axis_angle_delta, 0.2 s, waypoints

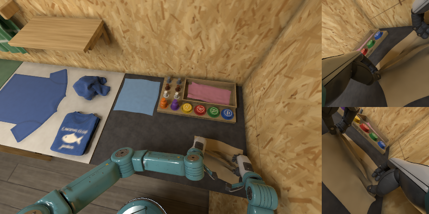R 652 -177 26, 3 0 -100, 92 38 3, 28, tips 15 26 125, 21 70 126, 4 67 126. L 614 5 40, 6 3 -100, -96 -28 -7, 0, tips 15 -41 123, 17 -55 125, 5 -52 124. Base. Camera 401 13 781, 34 33 -88, 61 -79 -6

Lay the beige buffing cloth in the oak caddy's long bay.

right position: 0.4 0.2 1.2; rotation: -0.33 -0.82 -0.46 0.5; gripper: 4.8; thumb: 0.0 -1.0 -0.1; index: 0.0 0.8 -0.1; middle: 0.0 1.2 0.0
left position: -0.3 0.2 -0.2; thumb: 0.3 -2.2 -1.0; index: 0.2 1.7 -0.7; middle: 0.0 0.6 -0.3
base: 0.0 0.0 0.0
